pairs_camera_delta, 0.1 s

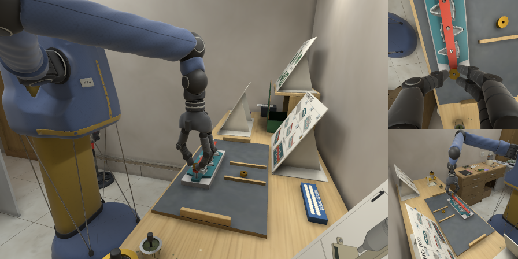R 5 107 732, 1 95 32, 87 15 -48, 15, tips 0 -20 176, 15 18 178, -15 17 178. Base. Camera 428, -2 -95 -31

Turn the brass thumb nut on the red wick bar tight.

position x=+0 y=+1 z=+1 rotation rx=+0.1 ry=-1.4 rz=-0.4 grip=-1 thumb thumb_x=+0 thumb_y=+0 thumb_z=-1 index index_x=+0 index_y=+1 index_z=+0 middle middle_x=+0 middle_y=+1 middle_z=+0 | base forward=+0 left=+0 turn_left=+0.0
